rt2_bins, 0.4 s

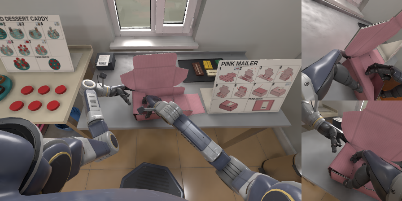R 430 101 831, -2 35 -94, 95 31 9, 69, tips 15 5 124, 24 88 125, 7 88 125, -10 40 66, -22 39 59. L 493 188 831, -25 -89 -39, -93 11 34, 96, tips 15 13 123, 24 -107 124, 6 -108 125, -10 -40 66, -22 -39 60. Base. Head 10 57. Camera 103 14 1429, 54 10 -84, 18 -98 0

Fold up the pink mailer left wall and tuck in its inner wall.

0 128 128 128 128 128 128 83 128 128 128 128 128 128 128 128 128 128 128 128 128 128 128 124 127 119 124 90 133 1 128 128 128 127 128 128 128 129 128 128 128 128 128 128 128 128 128 128 128 128
